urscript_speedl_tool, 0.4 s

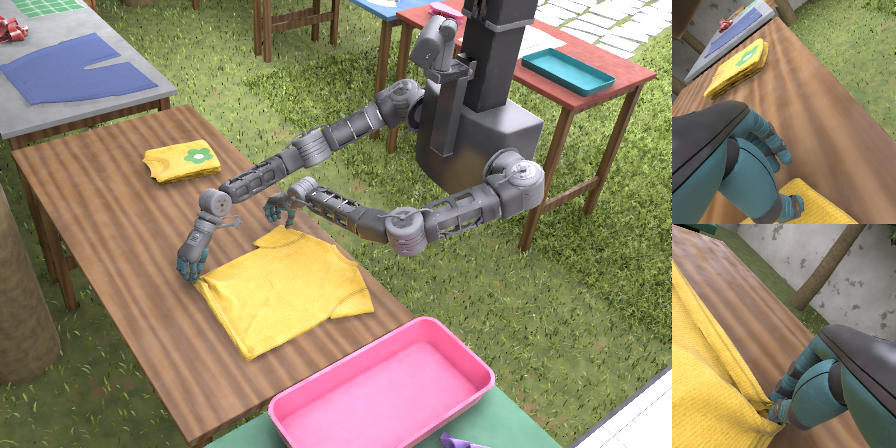R -321 1307 1323, -8 99 -14, -46 -16 -87, 0, tips 15 37 125, 21 51 126, 4 51 127, -12 47 121. L -89 1297 1585, -4 100 5, 66 6 -75, 34, tips 15 -22 124, 21 -72 125, 4 -71 125, -13 -72 121. Base. Camera 1335, 4 63 77, 100 -6 0

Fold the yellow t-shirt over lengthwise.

speedl(in_tool([0.000, 0.000, 0.000, 0.00, 0.00, 0.00]), a=5) # right
rq_move(255) # right
set_thumb([0.000, 0.000, 0.000]) # right
set_index([0.000, 0.000, 0.000]) # right
set_middle([0.000, 0.000, 0.000]) # right
set_ring([0.000, 0.000, 0.000]) # right
speedl(in_tool([0.001, 0.000, 0.009, -0.01, 0.00, 0.00]), a=5) # left
rq_move(165) # left
set_thumb([0.000, 0.000, 0.000]) # left
set_index([0.000, 0.000, 0.000]) # left
set_middle([0.000, 0.000, 0.000]) # left
set_ring([0.000, 0.000, 0.000]) # left
set_base([0.000, 0.000, 0.000])
